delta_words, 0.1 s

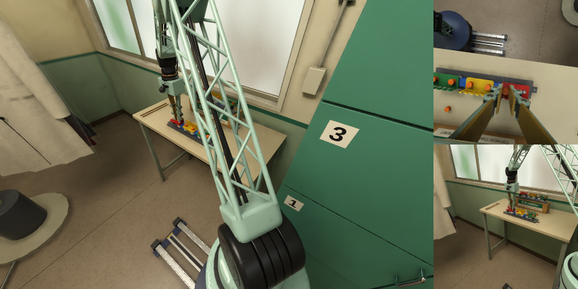R -243 569 875, 1 100 -2, -79 2 62, 18. Base. Camera 665, 0 68 74, 100 0 0

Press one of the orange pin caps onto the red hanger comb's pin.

R down 5 away 2 tipaway 1 tipleft 1 close 10 B500500500
